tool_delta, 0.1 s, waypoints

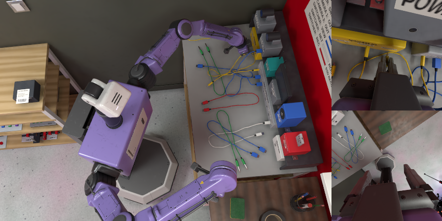R 111 1091 125, 0 100 0, -31 0 -95, 94. L 383 1490 911, 52 85 4, 7 0 -100, 10. Base. Camera 1528, -6 93 36, 100 7 0

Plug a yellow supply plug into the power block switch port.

R500500500 L505500503500500500490 B500500499
